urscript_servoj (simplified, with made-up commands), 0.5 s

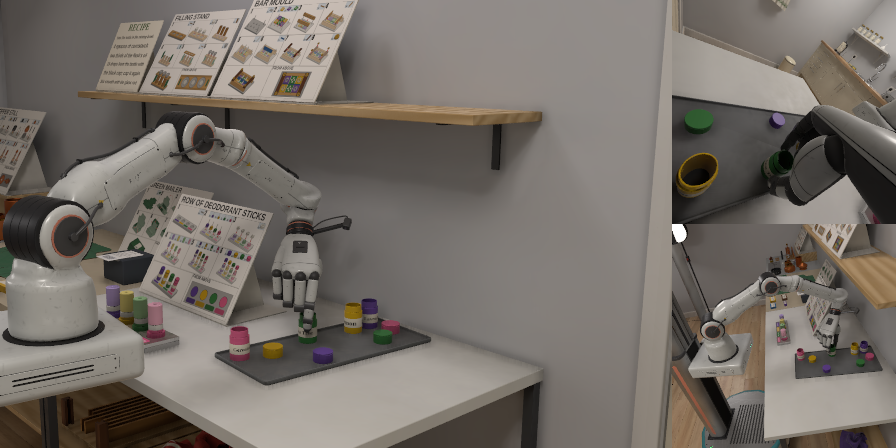R joints -19 60 60 -59 113 113, 660 100 57, -2 -3 -100, -58 -82 3, 30, tips 21 31 177, 22 103 178, 9 61 105, -14 57 93, -30 56 85. Torso joints 517. Base. Camera -337 -1416 626, 57 80 -19, 82 -58 1
servoj([-0.3305, 1.0502, 1.0504, -1.0232, 1.9705, 1.9659])
rq_move(199)
set_thumb([0.021, 0.031, 0.177])
set_index([0.022, 0.103, 0.178])
set_middle([0.009, 0.061, 0.105])
set_ring([-0.014, 0.057, 0.093])
set_little([-0.030, 0.056, 0.085])
set_torso([0.517])
set_base([0.000, 0.000, 0.0000])

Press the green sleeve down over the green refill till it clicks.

servoj([-0.3302, 1.0490, 1.0527, -1.0211, 1.9671, 1.9679])
rq_move(218)
set_thumb([0.021, 0.038, 0.177])
set_index([0.021, 0.093, 0.178])
set_middle([0.009, 0.062, 0.105])
set_ring([-0.014, 0.057, 0.094])
set_base([0.000, 0.000, 0.0002])
